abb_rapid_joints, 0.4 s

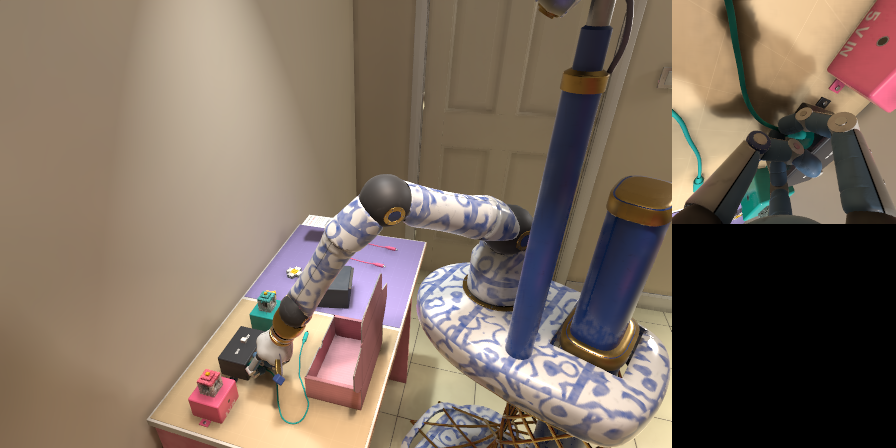R joints -67 59 -15 95 -32 5 68, 434 451 27, 41 20 -89, 80 38 46, 15, tips 0 28 102, 9 -3 130, -8 -4 129. Torso joints 574. Base. Camera -245 846 892, 61 -61 -51, -73 -69 -4
MoveAbsJ [-67.1,58.8,-14.9,95.1,-32.3,5.4,68.0], vmax, fine, tool0;
g_MoveTo 14.9;
Set_thumb [0.0,28.2,101.9];
Set_index [8.7,-2.6,130.4];
Set_middle [-7.9,-4.4,129.4];
Set_torso [573.9];
Set_base [0.0,0.0,0.0];

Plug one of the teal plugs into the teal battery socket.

MoveAbsJ [-66.1,57.9,-13.3,96.3,-32.2,6.1,67.4], vmax, fine, tool0;
g_MoveTo 0.0;
Set_thumb [0.0,28.1,101.4];
Set_index [-3.7,-1.1,123.2];
Set_middle [5.0,-1.0,122.9];
Set_base [-0.1,-0.1,0.0];
